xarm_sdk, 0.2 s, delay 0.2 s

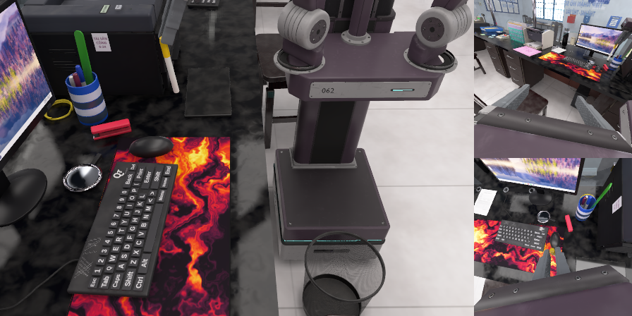R 302 -512 1053, 18 -36 -91, -93 -35 -4, 13. L 423 176 1026, 45 -77 -46, -89 -45 -11, 110. Camera 1072 -372 1458, -71 0 -70, 1 100 0
right.set_servo_cartesian([302.2, -512.5, 1053.1, -177.2, -23.8, -70.5])
right.set_gripper_position(102)
left.set_servo_cartesian([423.4, 176.5, 1026.4, -166.9, -61.8, -74.6])
left.set_gripper_position(850)

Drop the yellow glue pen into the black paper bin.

right.set_servo_cartesian([332.7, -413.7, 1022.3, -176.3, -19.9, -63.9])
right.set_gripper_position(74)
left.set_servo_cartesian([423.4, 176.7, 1026.4, -166.8, -61.8, -74.7])
